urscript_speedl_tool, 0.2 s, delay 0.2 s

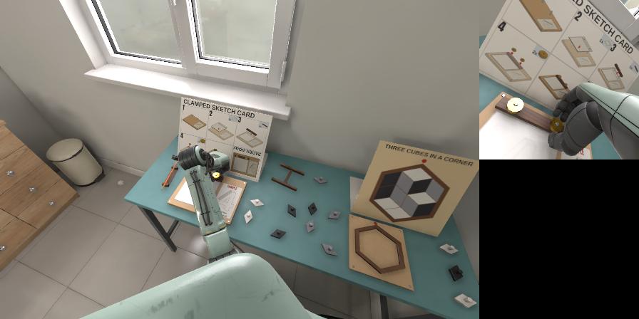R -103 701 542, 1 100 -1, 50 0 87, 34, tips 19 29 148, 31 82 150, 8 83 149, -13 49 79. Base. Head 68 48. Camera 1500, 0 74 67, 100 0 0

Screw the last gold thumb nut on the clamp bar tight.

speedl(in_tool([0.000, 0.000, 0.000, 0.00, -0.01, -0.23]), a=5)
rq_move(210)
set_thumb([0.001, 0.015, 0.000])
set_index([0.000, -0.026, 0.000])
set_middle([0.000, -0.015, 0.000])
set_ring([0.000, 0.000, 0.000])
set_base([0.000, 0.000, 0.00])
set_head([0.00, 0.00])
